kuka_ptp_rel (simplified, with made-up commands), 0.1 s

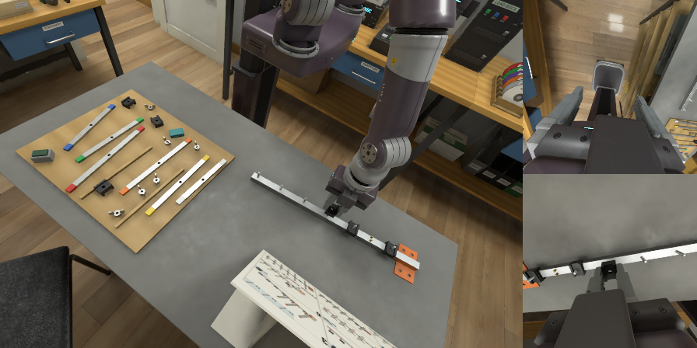R joints 38 38 29 87 0 26 46, 383 -440 72, 0 0 -100, -99 -11 0, 25. L joints -29 9 3 114 0 54 30, 350 25 321, 0 0 -100, 0 -100 0, 94. Torso joints 807. Base. Camera 323 -825 593, -22 54 -81, 81 56 16

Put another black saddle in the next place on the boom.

R: PTP_REL {A1 -0.04, A2 0.12, A3 0.01, A4 -0.09, A5 -0.01, A6 -0.03, A7 0.05}
R: GRIP(15.3)
